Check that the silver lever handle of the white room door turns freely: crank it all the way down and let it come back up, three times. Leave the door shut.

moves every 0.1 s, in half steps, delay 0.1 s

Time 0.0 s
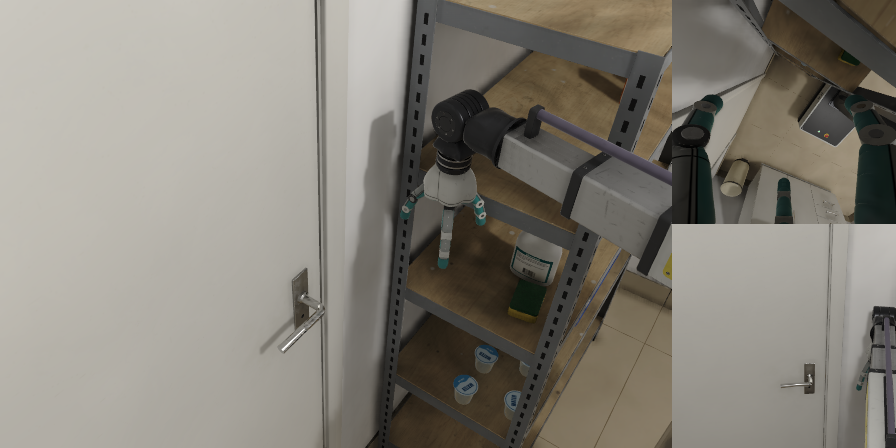C542 R549698470499600500581500441142t500418647i571541647m429541647e566636452

hold
R494500493503496503500t500504500i497498500m503498500
R484500485508490507500t500507500i494497500m506497500
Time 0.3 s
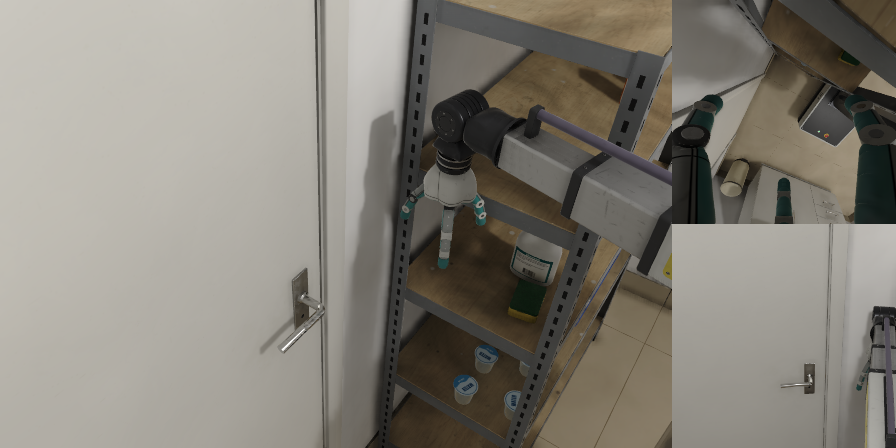C542 R549698470499600501581502442142t500419647i570540647m430540647e566636451

R476498473514484512500t500510500i492495500m508495500
R470496467519478516500t500510500i491495500m509495500
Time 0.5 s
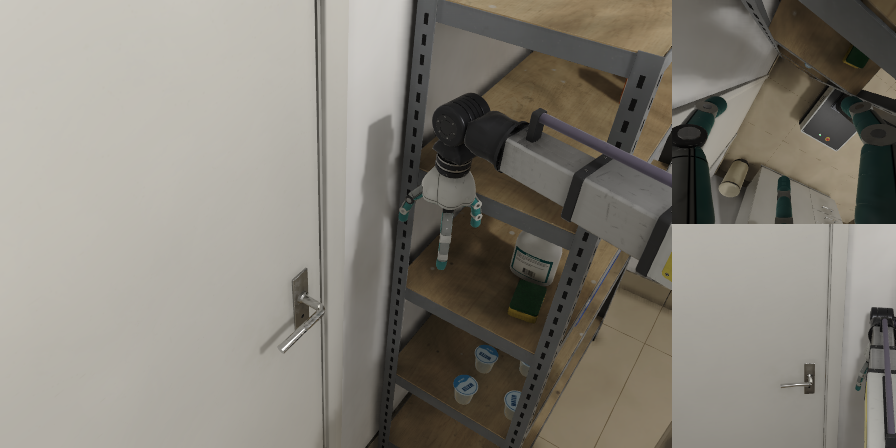C542 R546698467495600505584507446133t500426647i564537647m436537647e566636446

R467492463523474518500t500508500i491495500m509495500
R466488462523474518500t500506500i491495500m509495500
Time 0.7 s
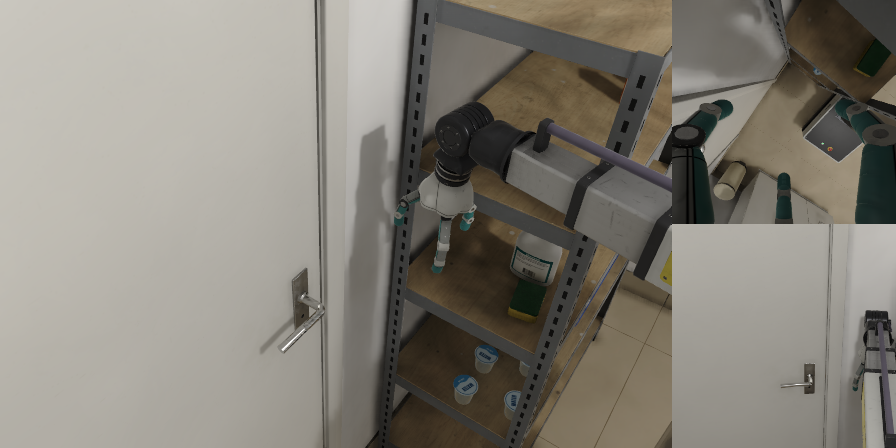C542 R542697464488598512588517455120t500432647i559534647m441534647e568636439

R466486462525476519500t500505500i491495500m509495500
R466482462525476519500t500506500i491495500m509495500
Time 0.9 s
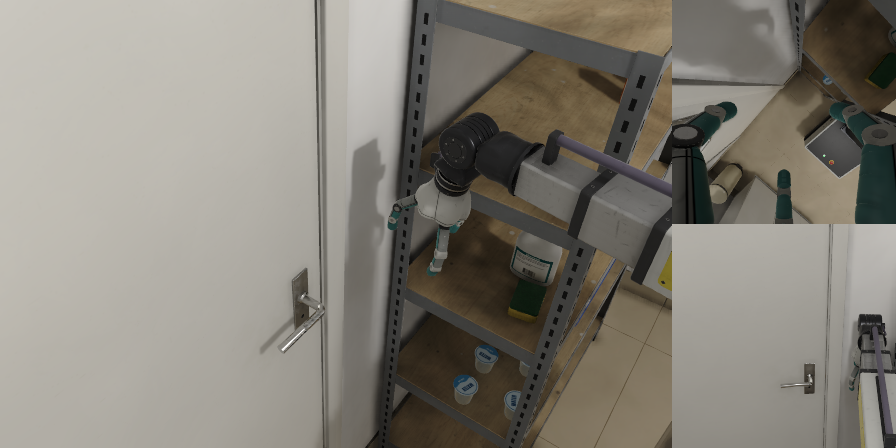C542 R539695460480596519590526465109t500435647i553531647m447531647e569636432

R467480463525474519500t500507500i491495500m509495500
R465476464523474518500t500507500i491494500m509494500
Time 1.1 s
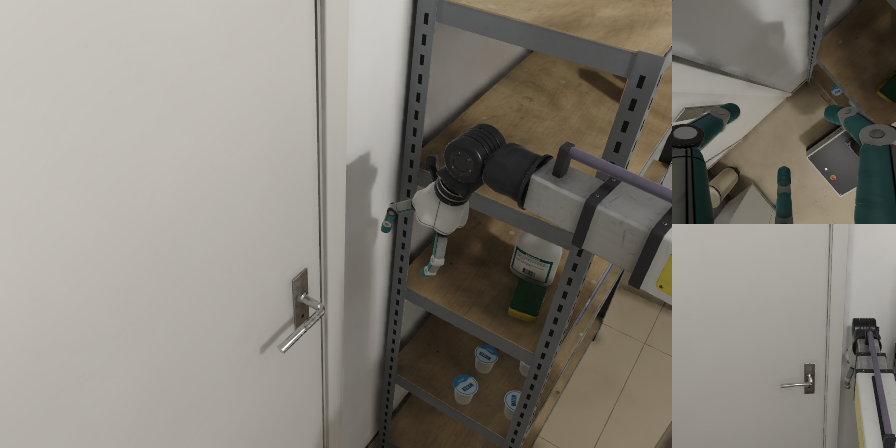C542 R535693456472593525591534476098t500439647i548528647m452528647e571636425

R465474464525476519500t500508500i491494500m510494500
R466470462525476519500t500508500i490494500m510494500
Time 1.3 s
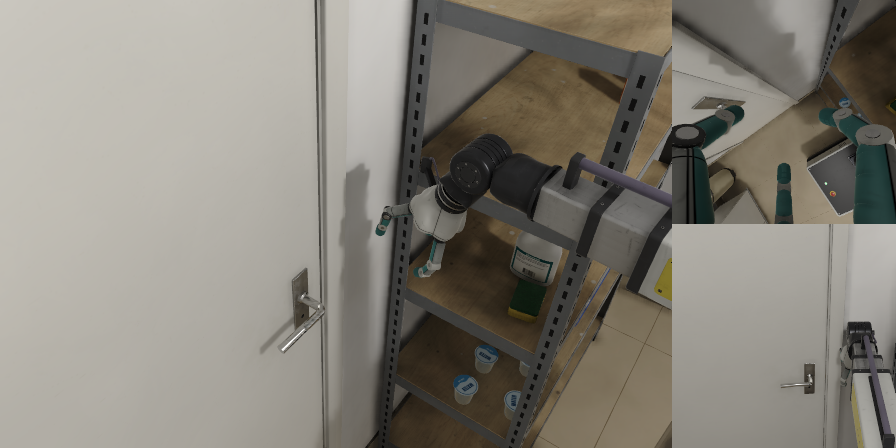C542 R531690453464588531590541487086t500444647i543524647m458524647e572636419

R466468462526476517500t500508500i490494500m510494500
R465464464526476517500t500508500i490494500m510495500
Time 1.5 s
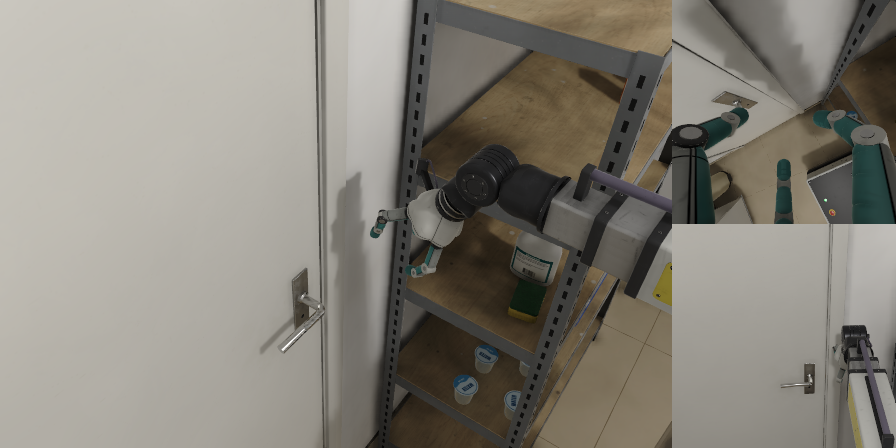C542 R527687449456583535588547499074t500449647i537521647m464521647e574636413

R465462464527478518500t500508500i490494500m510494500
R465458464527478519500t500510500i490494500m510494500
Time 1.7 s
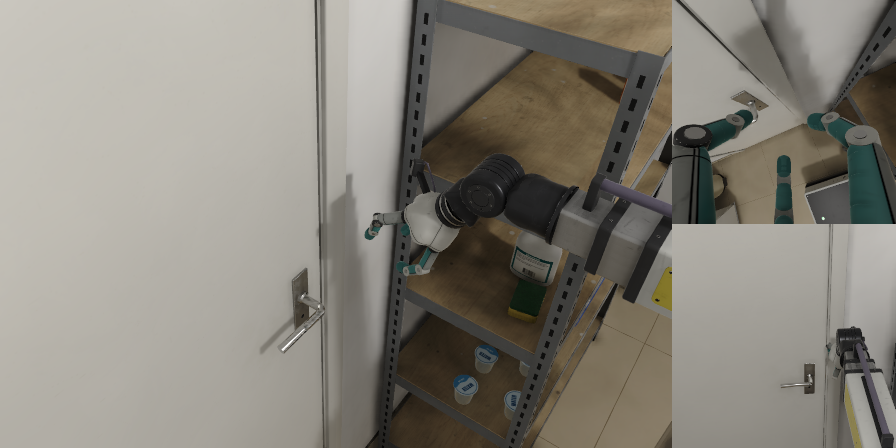C542 R523683445448576539585552511061t500455647i531517647m470518647e575636407

R464456462527478519500t500510500i490494500m510494500
R463454464527478518500t500511499i490494499m510494499
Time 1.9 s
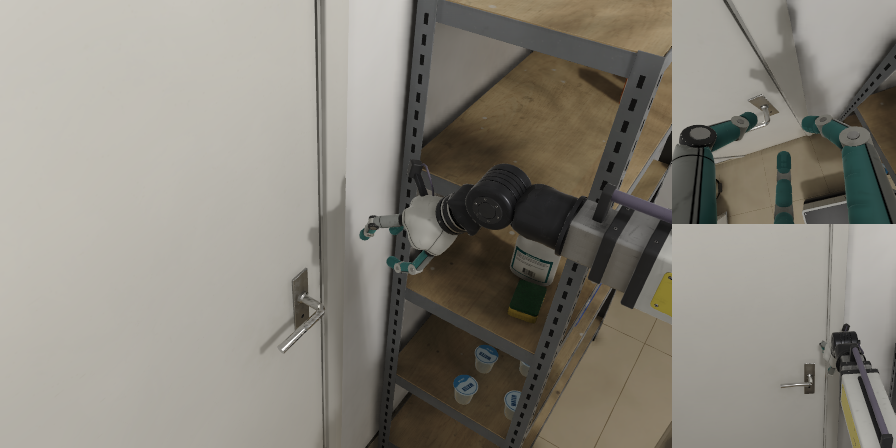C542 R519678442440569541580556522048t500461647i525514647m475514647e577636403

R463452464527480518500t500511499i489494499m510494499
R463448464529480520500t500511500i489495500m510494500
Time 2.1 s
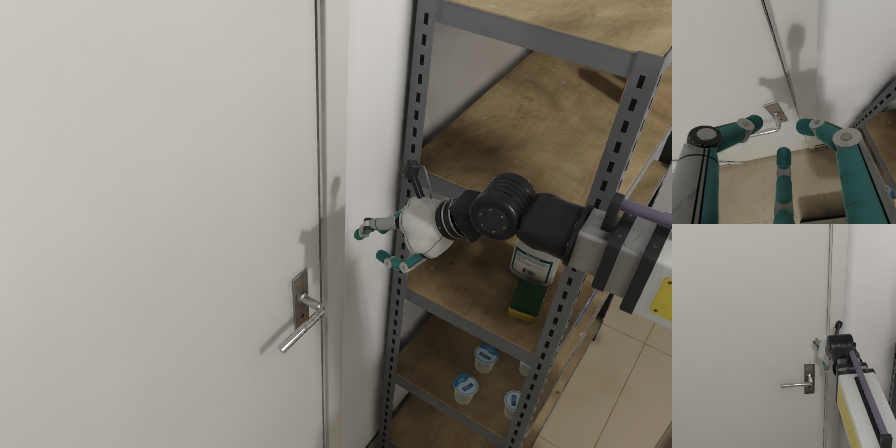C542 R515674438433561543574558534034t500468646i519510647m481510647e577636398

R463446464529482520500t500511500i495498500m504498500
R464444462529482520500t500511500i496498500m505498500
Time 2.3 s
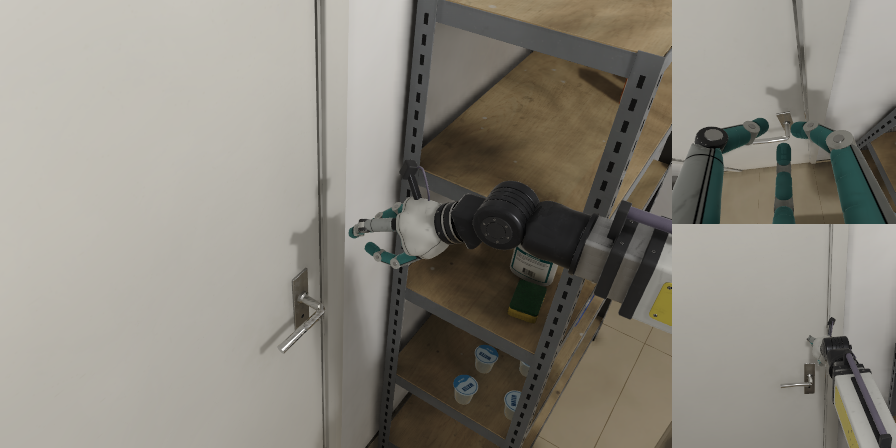C542 R511668434426551544568559544022t500475647i513508647m486508647e578636395

R462442461529482518500t500511500i497498500m504498500
R461440463530484521500t500506500i499499499m501499499
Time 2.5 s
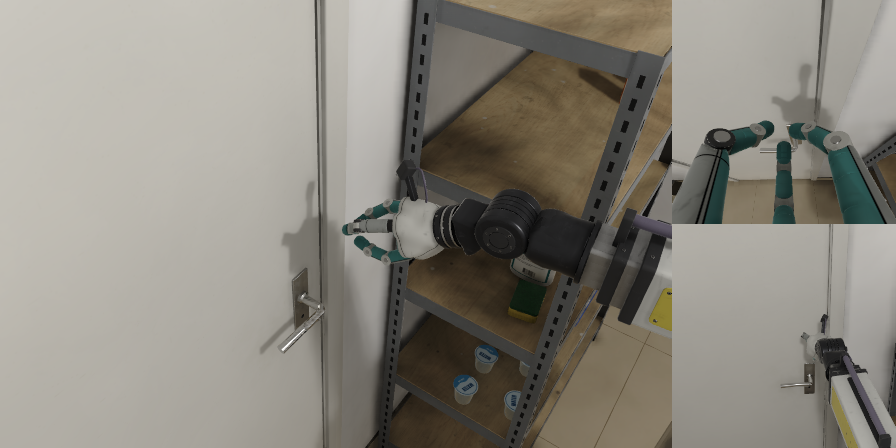C542 R507662430421541544561558554015t500482647i512507647m488507647e578636391

R461438463530484521500t500508496i487492493m513492493
R461436463530486521500t500501500i499499500m501499500
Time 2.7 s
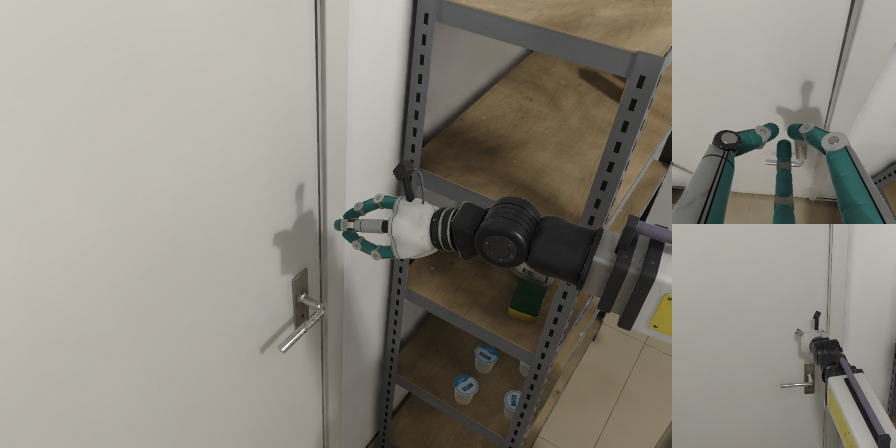C542 R503655426416531544553556564007t500486646i509505645m491505645e577636388

R464440466527488519500t500501500i501500500m499500500
R471450471524490516500t500508497i491496495m509496495
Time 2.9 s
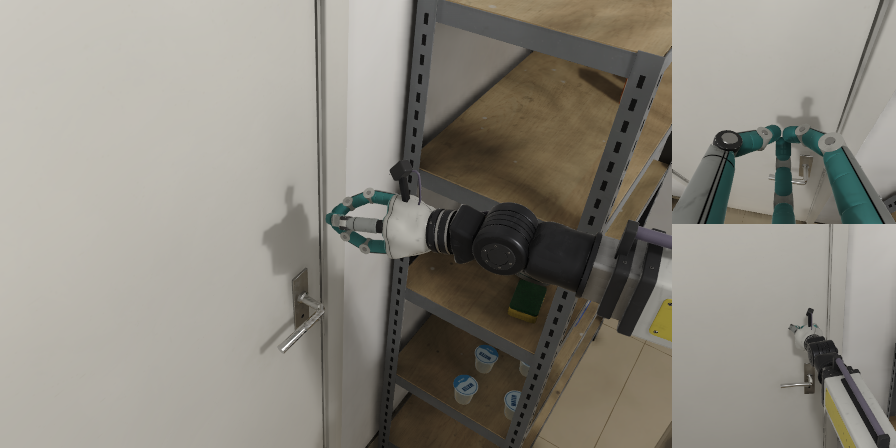C542 R499649423412520543547552571006t500486646i509504645m492504645e576636386

R480466481515494510500t500500501i502502501m498502501
R491484490507496505500t500499501i501501501m499501501
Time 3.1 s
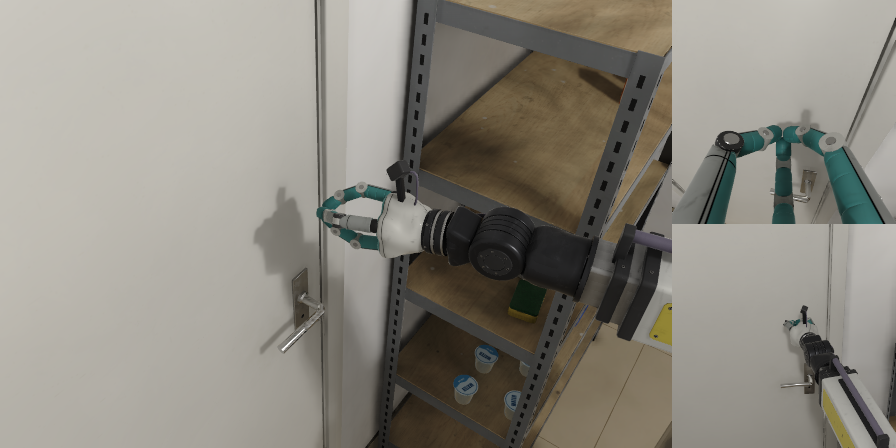C542 R497645420410514542543550575000t500490645i507503644m493503644e575636385

Rt500499500i499500500m501500500
Rt500500501i502502502m498502502
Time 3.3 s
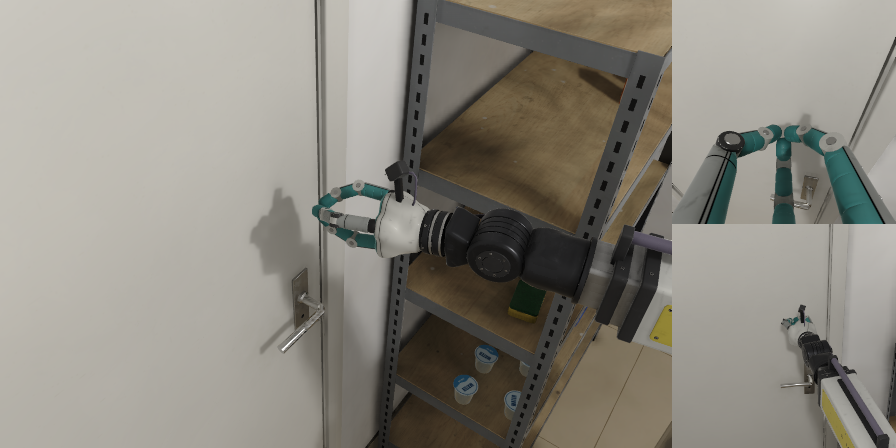C542 R497644420410513541542549576004t500488646i508504645m492504645e575636385

Rt500504499i496498498m504498498
R500502500t500508496i490494494m510494494
R500508500t500499501i502501501m498501501e500508500
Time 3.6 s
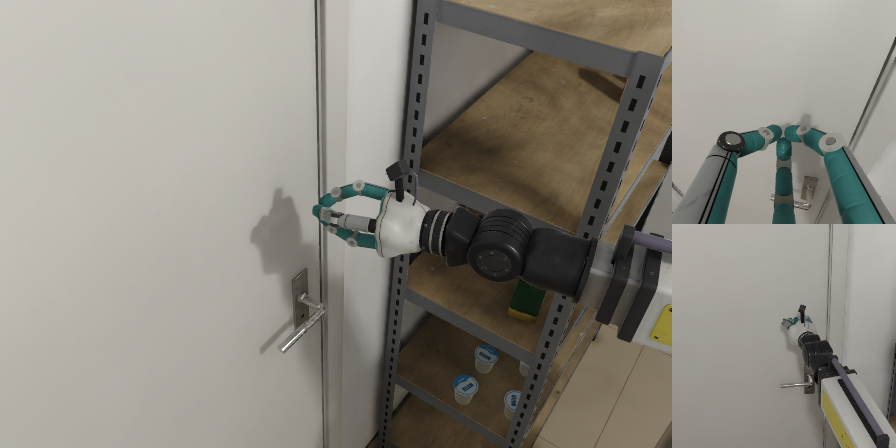C542 R497644420410513541542549576001t500490645i507504645m493504645e575636385

R500518500e500520500
R500530500e500532500
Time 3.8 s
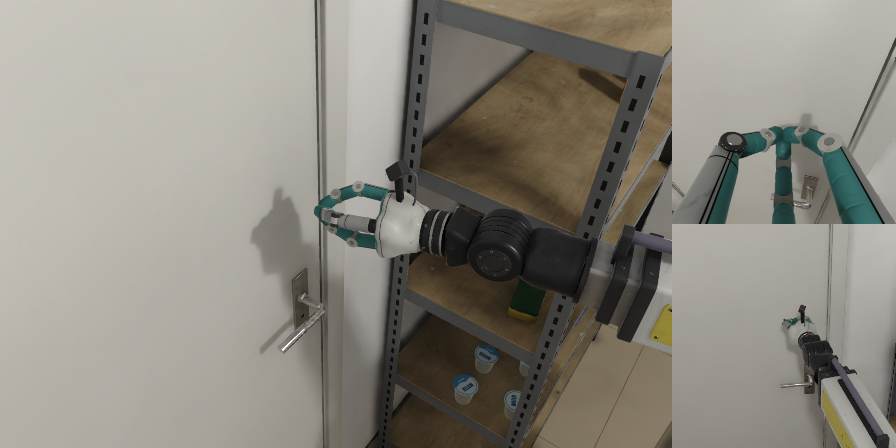C542 R497645420410513541542549576002t500490646i508504645m493504645e575638385

R500538500e500540500
R500546500e500542500
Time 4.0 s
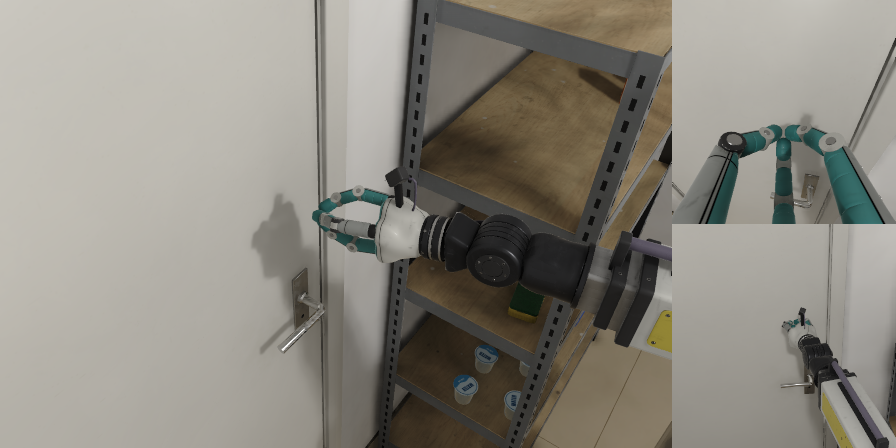C542 R497649420410513541542549576006t500489647i509505646m491505646e575642385

R500554500e498546499
R500560500e498546499
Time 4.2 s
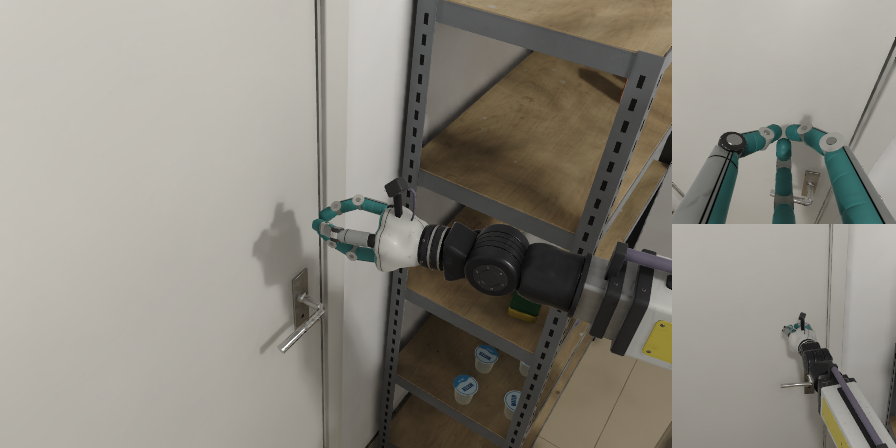C542 R497654420410514541542549576006t500488647i510505646m490505646e575647385

R500558500e498546499
R500552500e500546500
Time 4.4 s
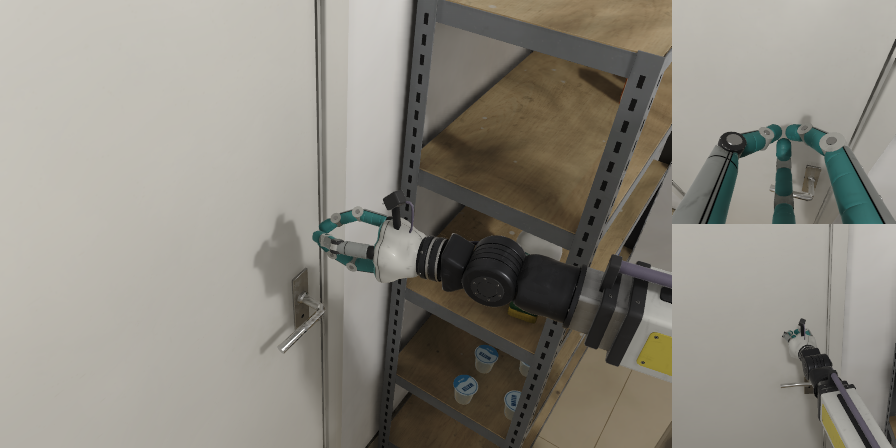C542 R497660420410515541543549576006t500488647i510505646m490505646e575652385

R500552500e500546500
R500550500e500546500
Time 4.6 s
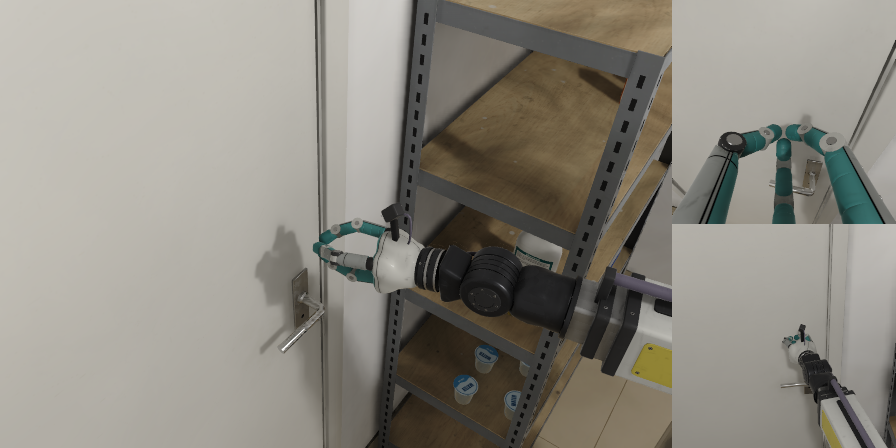C542 R497665420410515541543549576006t500488647i510505646m490505646e575657385

R500550500e500546500
R500550500e500546500
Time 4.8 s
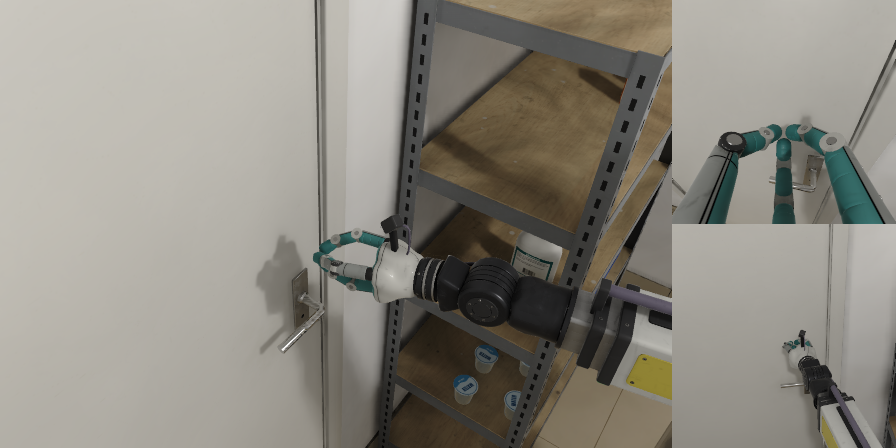C542 R497669420410515541543549576006t500488647i510505646m490505646e575662385

R500552500e500546500
R500552500e500546500
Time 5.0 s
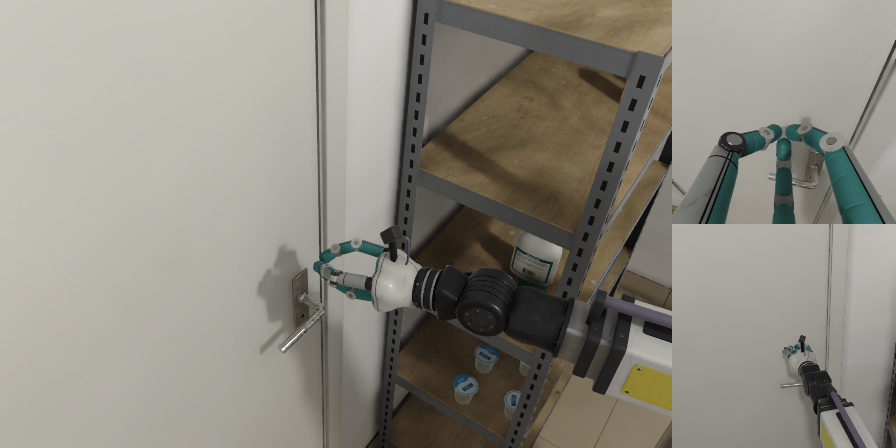C542 R497674420410515541543549576006t500488647i510505646m490505646e575667385

R500550500e500546500
R500552500e500546500
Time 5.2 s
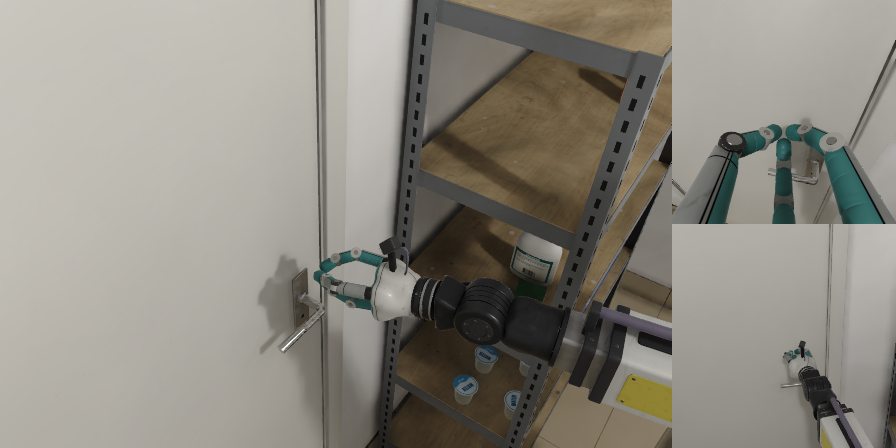C542 R497680420410515541543549576006t500488647i510505646m490505646e575672385

R500552500e500546500
R500552500e500546500
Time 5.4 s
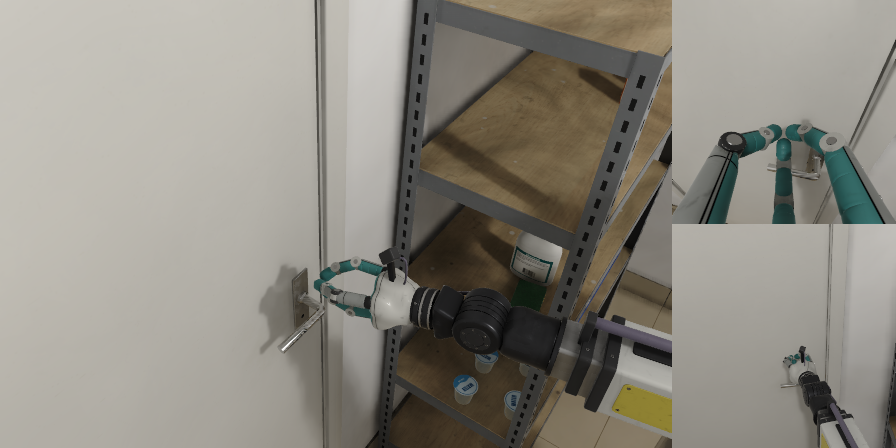C542 R497685420410515541543549576006t500488647i510505646m490505646e575677385

R500552500e500546500
R500552500e500546500
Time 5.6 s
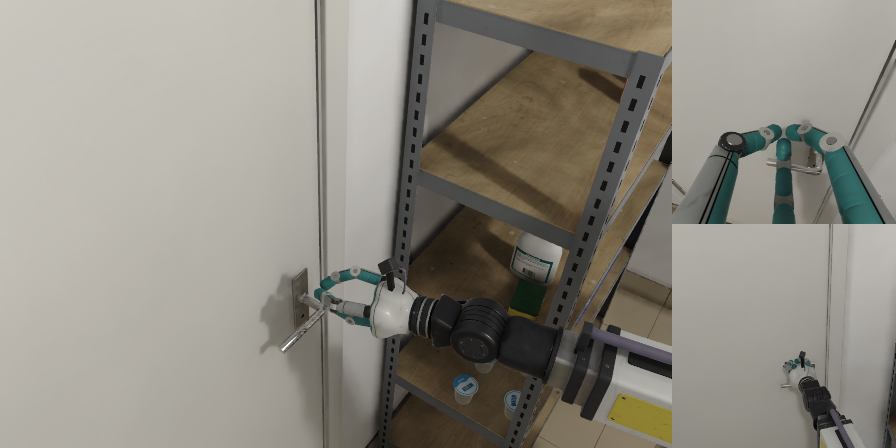C542 R497690420410515541543549576006t500488647i510505646m490505646e575682385

R500550500e500546500
R500550500e500546500
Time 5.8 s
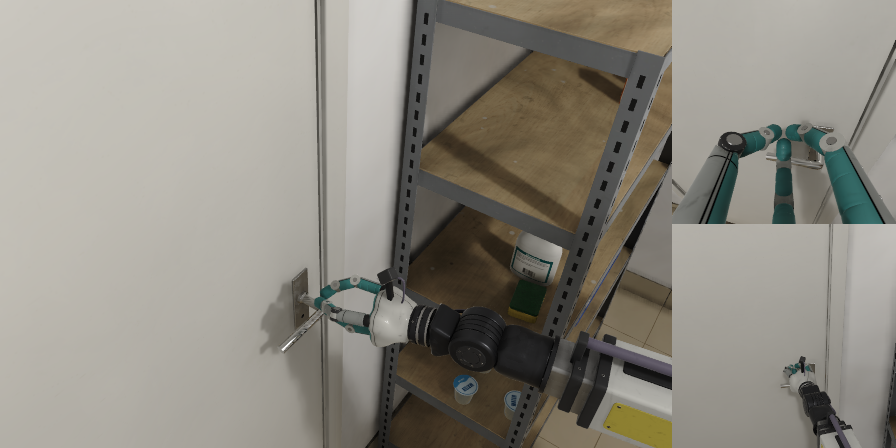C542 R497695420410515541543549576006t500488647i510505646m490505646e575687385

R500550500e500546500
R500550500e500546500
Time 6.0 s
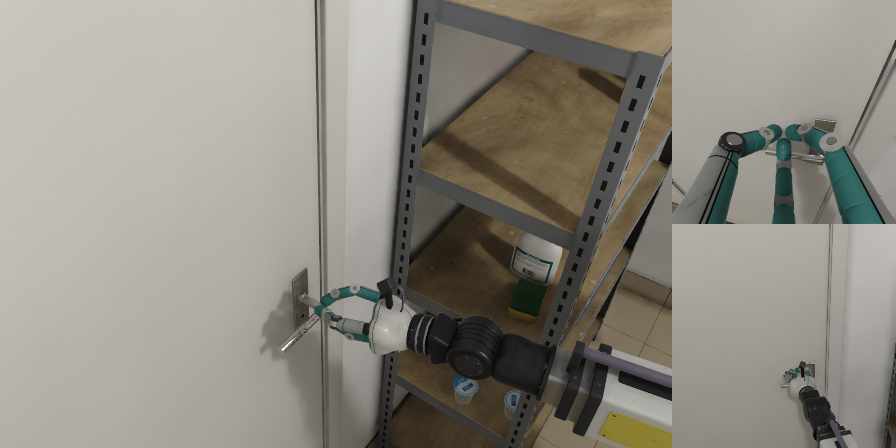C542 R497699420410515541543549576006t500488647i510505646m490505646e575692385

R500546500e500546500
R500538500e501546498
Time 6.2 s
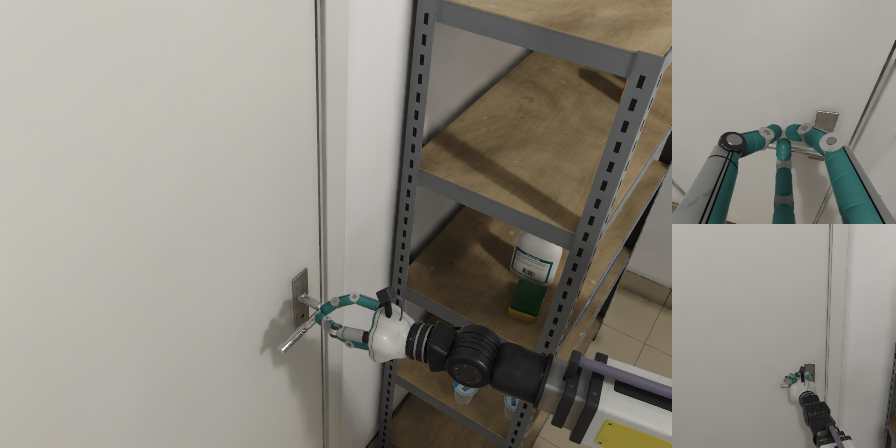C542 R497704420410514541543549576006t500488647i510505646m490505646e575697385

R500528500e501534498
R500516500e500520500
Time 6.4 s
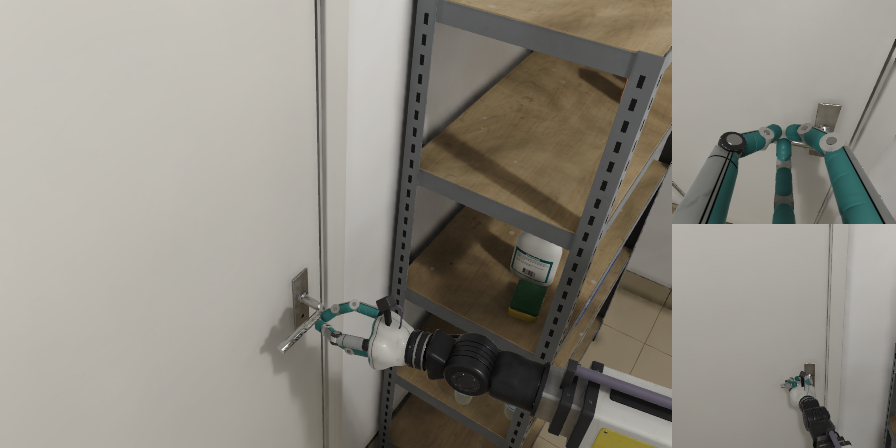C542 R497708420410513541542549576006t500488647i510505646m490505646e575700385

R500506500e500508500
hold
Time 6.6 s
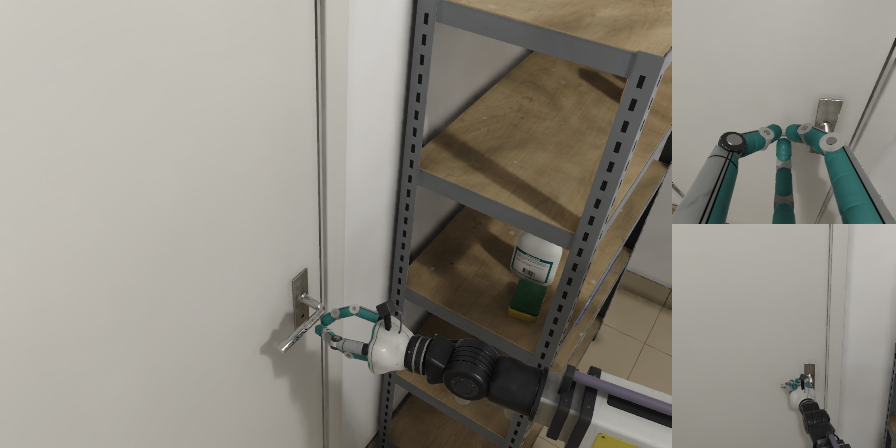C542 R497709420410513541542549576006t500488647i510505646m490505646e575701385

hold
R490500503t500502500i498499500m502499500
R475502507t500505500i496498500m504498500
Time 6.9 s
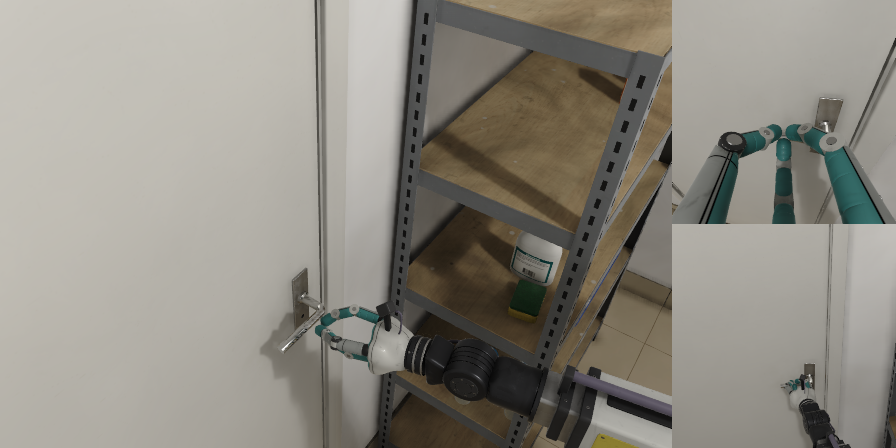C542 R497709420410513541542549576006t500488647i510505647m490505647e574701385

R452500517t500505500i496498500m504498500
R437500528499500502500t500505500i495498500m505498500
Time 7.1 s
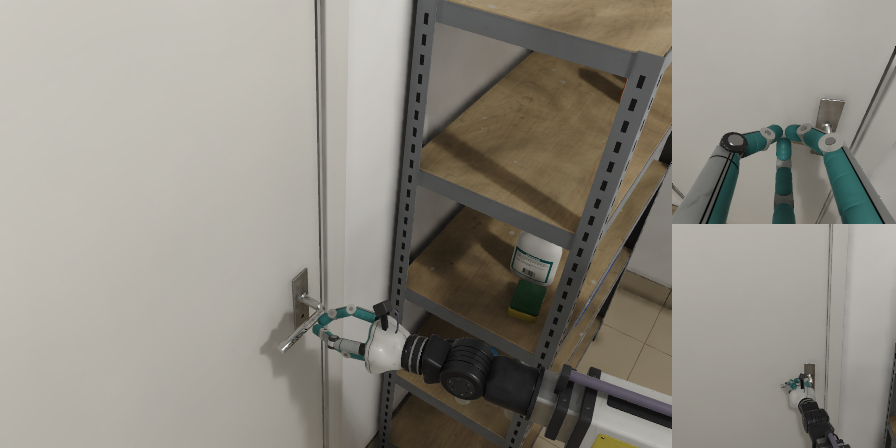C542 R494710421410514541542549576001t500491647i508504647m492504647e570701387

R437502528498500499500t500505498i494496497m506496497
R448508522499500497500t500505497
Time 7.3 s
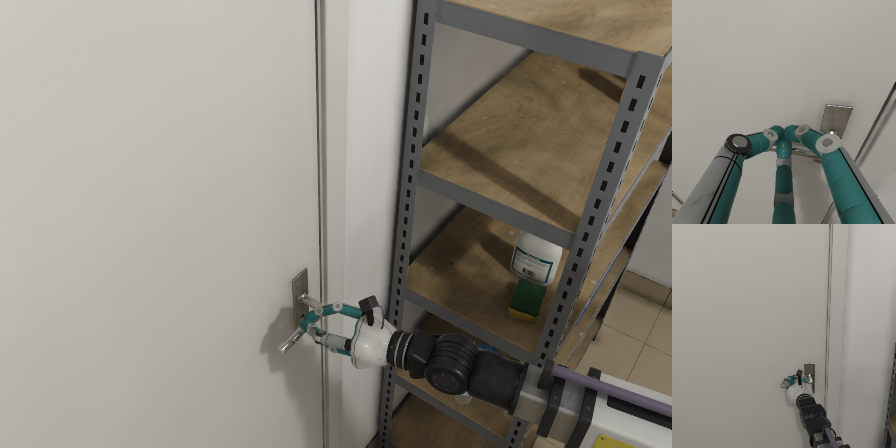C542 R486709424410513541542550576000t500493648i507504648m493504648e563701390

R465518512497500492500t500506497i494496496m506496496
R477530504494500487500
